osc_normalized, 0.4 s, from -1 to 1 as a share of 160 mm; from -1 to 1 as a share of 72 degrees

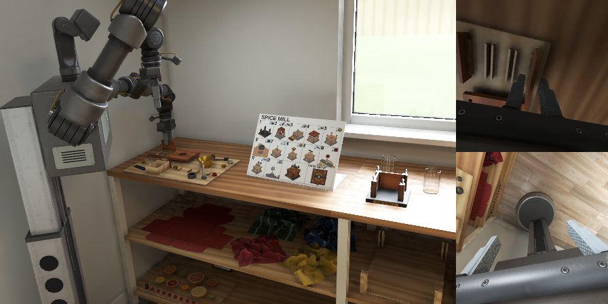R 317 -18 468, 0 0 -100, 0 -100 0, 110. L 366 796 69, 0 0 -100, 66 75 0, 24. Base. Camera 293 -1463 755, 17 93 -33, 98 -20 -6

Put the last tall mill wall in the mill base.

[0.000, 0.000, 0.000, 0.000, 0.000, 0.000, -1.00, 0.002, 0.000, -0.002, 0.000, 0.000, 0.000, 1.00, 0.000, 0.000, 0.000]
